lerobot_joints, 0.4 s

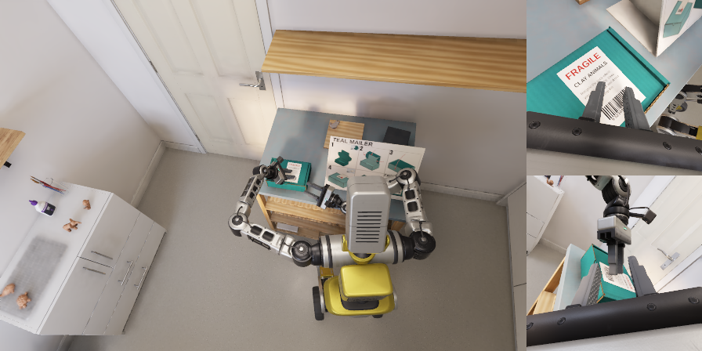R joints 84 11 -116 113 -37 -55 -113, 401 172 141, 55 84 4, 49 -37 79, 40. L joints 87 65 -95 88 -52 56 -62, 515 250 92, 23 -67 -71, -94 -33 0, 27. Torso joints 331. Base. Camera -245 181 1506, 47 13 -87, -3 -99 -17
{"right_j1.pos": 84.3, "right_j2.pos": 11.0, "right_j3.pos": -115.8, "right_j4.pos": 112.9, "right_j5.pos": -37.2, "right_j6.pos": -54.5, "right_j7.pos": -112.5, "right_grip.pos": 36, "left_j1.pos": 87.2, "left_j2.pos": 64.6, "left_j3.pos": -94.6, "left_j4.pos": 87.7, "left_j5.pos": -52.0, "left_j6.pos": 55.8, "left_j7.pos": -62.3, "left_grip.pos": 24, "t1.pos": 331.0, "forward.pos": 0.0, "left.pos": 0.0, "turn_left.pos": 0.0}

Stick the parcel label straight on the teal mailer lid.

{"right_j1.pos": 84.3, "right_j2.pos": 11.0, "right_j3.pos": -115.8, "right_j4.pos": 112.8, "right_j5.pos": -37.2, "right_j6.pos": -54.5, "right_j7.pos": -112.5, "right_grip.pos": 36, "left_j1.pos": 94.0, "left_j2.pos": 65.5, "left_j3.pos": -93.4, "left_j4.pos": 80.0, "left_j5.pos": -48.8, "left_j6.pos": 67.5, "left_j7.pos": -64.9, "left_grip.pos": 51, "t1.pos": 331.3, "forward.pos": 0.0, "left.pos": 0.0, "turn_left.pos": 0.0}
